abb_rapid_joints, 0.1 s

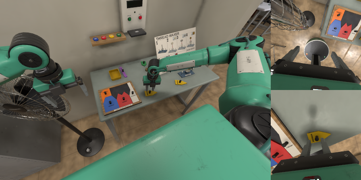R joints 88 61 -114 111 -102 66 -106, 508 -337 53, 2 0 -100, -36 -93 -1, 34. L joints 89 34 -77 121 96 -101 87, 453 95 296, 0 0 -100, 0 -100 0, 110. Torso joints 633. Camera 123 -34 657, 55 -27 -79, -44 -90 0
T_ROB_R: MoveAbsJ [87.5,61.1,-113.7,110.7,-101.8,65.5,-106.3], vmax, fine, tool0;
T_ROB_R: g_MoveTo 33.7;
T_ROB_L: MoveAbsJ [88.9,34.0,-76.6,120.8,95.7,-101.5,87.4], vmax, fine, tool0;
T_ROB_L: g_MoveTo 110.0;
Set_torso [632.9];

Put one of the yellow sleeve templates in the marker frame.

T_ROB_R: MoveAbsJ [87.2,60.9,-113.8,110.0,-101.2,65.5,-107.6], vmax, fine, tool0;
